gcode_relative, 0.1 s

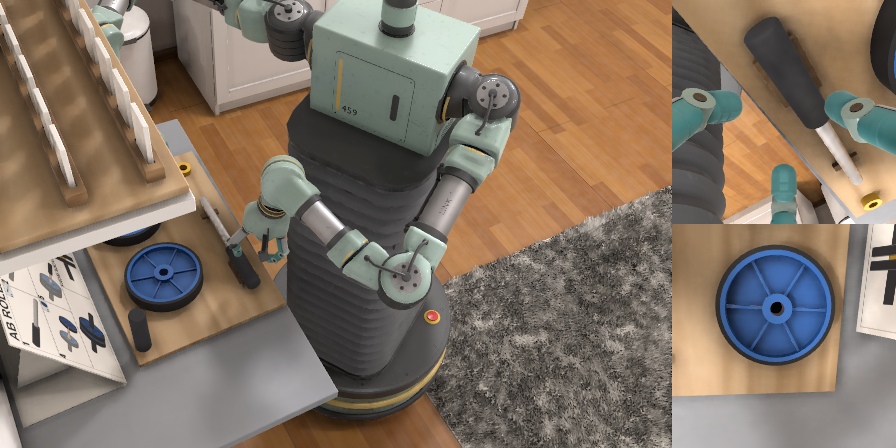R 376 -466 940, 25 21 -95, 54 -84 -4, 142, tips 0 -100 134, 86 50 135, -86 50 135. L 363 -132 843, 1 -25 -97, 85 -51 14, 58, tips 0 37 147, 32 -19 147, -32 -19 147. Base. Camera 1140 375 2026, -59 -26 -76, -48 87 8

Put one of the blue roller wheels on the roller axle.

T1 G91 G1 X2.9 Y1.9 Z-18.6 A-1.1 B1.3 C0.0 S142.1
T2 G91 G1 X1.7 Y-4.0 Z-10.9 A3.3 B0.9 C0.0 S47.5
T2 M100 (thumb) 0.0 -4.9 -1.5
T2 M100 (index) -5.9 3.0 -2.0
T2 M100 (middle) 5.9 3.7 -2.0
